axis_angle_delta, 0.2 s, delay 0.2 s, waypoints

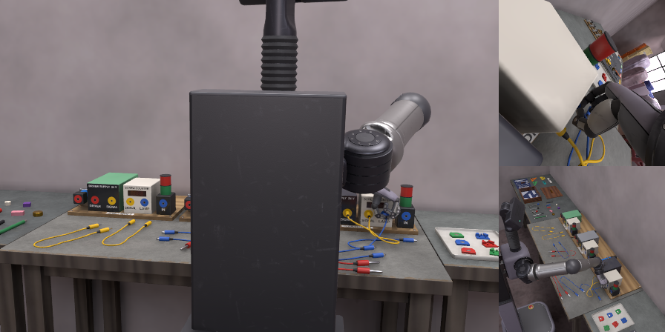R 555 -268 43, -2 0 -100, 6 -100 0, 0, tips 13 35 90, 15 47 91, 5 37 53, -8 36 47. Base. Camera -897 -89 469, 97 14 -19, 15 -99 1

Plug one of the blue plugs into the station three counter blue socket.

position: 0.0 -0.2 -0.1; rotation: 0.07 -0.05 1.00 0.4; gripper: 0.0; thumb: 0.3 1.4 -0.9; index: 0.3 -1.4 -0.9; middle: 0.0 0.0 0.0; ring: 0.0 0.0 0.0
base: 0.0 0.0 0.0
